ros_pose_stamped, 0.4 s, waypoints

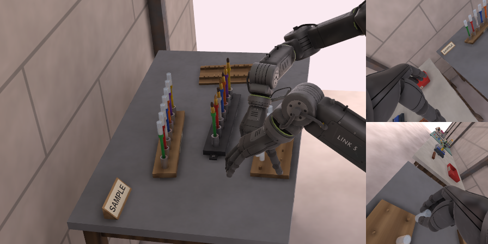R 410 59 890, 0 0 -100, 22 98 0, 6, tips 13 29 104, 20 47 106, 4 48 105, -8 34 51, -17 33 46. L 363 437 1117, 0 0 -100, -100 0 0, 81, tips 13 10 103, 18 -89 104, 3 -90 105, -11 -90 102, -24 -88 86. Base. Camera 217 1435 1929, 23 -80 -56, -97 -22 -9
right_pose: {position: {x: 0.4097, y: 0.0593, z: 0.8897}, orientation: {x: 0.109, y: 0.994, z: 0.002, w: 0.000}}
right_gripper: {position: 0.0065}
right_thumb: {thumb_x: 0.0132, thumb_y: 0.0288, thumb_z: 0.1040}
right_index: {index_x: 0.0196, index_y: 0.0475, index_z: 0.1055}
right_middle: {middle_x: 0.0042, middle_y: 0.0483, middle_z: 0.1049}
right_ring: {ring_x: -0.0080, ring_y: 0.0339, ring_z: 0.0514}
right_little: {little_x: -0.0174, little_y: 0.0330, little_z: 0.0465}
left_pose: {position: {x: 0.3635, y: 0.4373, z: 1.1170}, orientation: {x: 0.707, y: -0.707, z: 0.000, w: 0.001}}
left_gripper: {position: 0.0806}
left_thumb: {thumb_x: 0.0126, thumb_y: 0.0104, thumb_z: 0.1033}
left_index: {index_x: 0.0177, index_y: -0.0891, index_z: 0.1042}
left_middle: {middle_x: 0.0034, middle_y: -0.0896, middle_z: 0.1052}
left_ring: {ring_x: -0.0105, ring_y: -0.0901, ring_z: 0.1021}
left_little: {little_x: -0.0236, little_y: -0.0879, little_z: 0.0857}
base: {forward: 0.0000, left: 0.0000, turn_left: 0.000}

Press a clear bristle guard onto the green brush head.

right_pose: {position: {x: 0.4638, y: 0.0246, z: 0.9771}, orientation: {x: 0.172, y: 0.985, z: 0.010, w: 0.008}}
right_gripper: {position: 0.0000}
right_thumb: {thumb_x: 0.0145, thumb_y: 0.0444, thumb_z: 0.0984}
right_index: {index_x: 0.0179, index_y: 0.0386, index_z: 0.1023}
right_middle: {middle_x: 0.0043, middle_y: 0.0397, middle_z: 0.1009}
right_ring: {ring_x: -0.0080, ring_y: 0.0338, ring_z: 0.0485}
right_little: {little_x: -0.0176, little_y: 0.0340, little_z: 0.0435}
left_pose: {position: {x: 0.3633, y: 0.4371, z: 1.1170}, orientation: {x: 0.707, y: -0.707, z: 0.000, w: 0.001}}
base: {forward: 0.0000, left: -0.0001, turn_left: 0.000}
